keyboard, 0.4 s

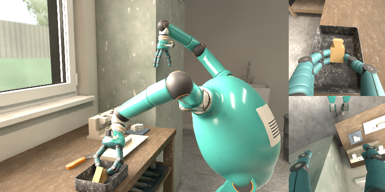R 116 49 1616, 0 100 0, -63 0 -78, 126, tips 0 -75 146, 12 74 147, -12 74 147. L -145 406 891, -23 74 -63, -94 0 34, 28, tips 0 24 145, 12 -22 146, -12 -22 146. Base. Camera 448, 0 15 99, 100 0 0

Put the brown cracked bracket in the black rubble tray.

L> f3 x15 thumb 0 2 1 index 0 -1 1 middle 0 -1 0
